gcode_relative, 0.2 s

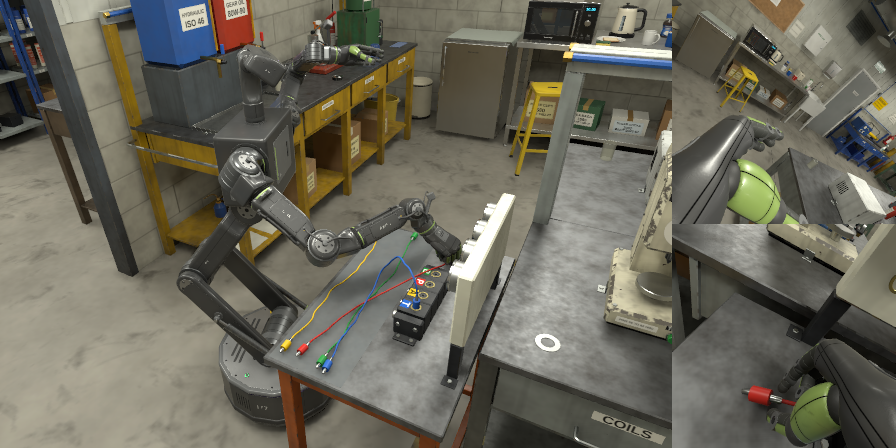R 648 -115 32, 9 21 -97, 94 -34 1, 10, tips 15 29 124, 15 64 125, 6 43 74, -10 40 66, -22 39 60. L 353 388 525, 97 -14 -21, -14 -99 1, 96, tips 15 12 123, 21 -106 124, 4 -106 125, -13 -107 122, -28 -104 102. Base. Camera 570 -1361 947, -18 82 -54, 98 20 -3

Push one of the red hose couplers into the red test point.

T1 G91 G1 X0.6 Y-0.6 Z-1.1 A0.0 B0.0 C0.0 S10.0
